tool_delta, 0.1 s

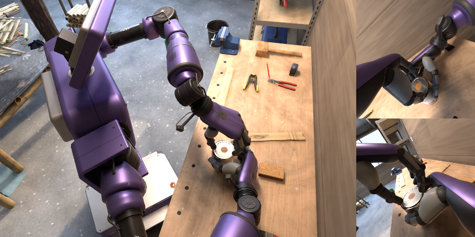R 135 1007 583, -54 47 70, 79 1 61, 96, tips 26 19 218, 36 139 220, 7 143 219, -21 142 212, -48 156 191. L 139 940 571, 4 100 -1, -95 5 30, 73, tips 25 -31 218, 37 -128 220, 7 -133 220, -22 -122 213, -48 -126 191. Camera 1086, -6 78 63, 100 8 0

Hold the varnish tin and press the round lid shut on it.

R501500499500496499485t502530497i500483498m501492499r500496500l500501499 L499503522495500500485t503469494i499518497m500511498r500500500l500500500
